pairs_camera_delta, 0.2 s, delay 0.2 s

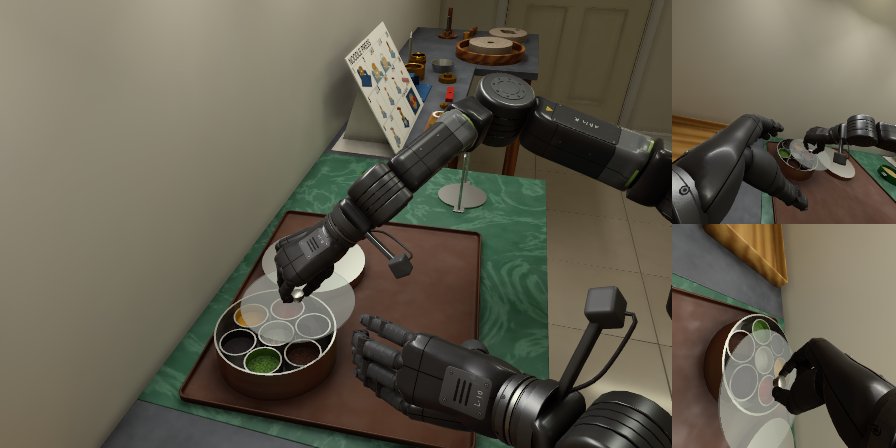R -61 111 876, -20 57 80, -86 29 -42, 7, tips 15 31 124, 15 61 125, 7 45 63, -10 43 56, -22 42 51. L 88 120 580, -8 -4 100, 97 22 9, 96, tips 15 12 123, 21 -106 124, 4 -106 125, -13 -107 122, -28 -104 102. Camera 676, -1 -84 -54

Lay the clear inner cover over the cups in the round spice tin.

R: position x=-34 y=+21 z=-24 rotation rx=+0.1 ry=-2.5 rz=-1.1 grip=-7 thumb thumb_x=+4 thumb_y=+32 thumb_z=-14 index index_x=+7 index_y=-32 index_z=-16 middle middle_x=+0 middle_y=+0 middle_z=+0 ring ring_x=+0 ring_y=+0 ring_z=-1 little little_x=+1 little_y=-1 little_z=+1 | L: position x=+0 y=+0 z=+0 rotation rx=+0.0 ry=+0.0 rz=+0.1
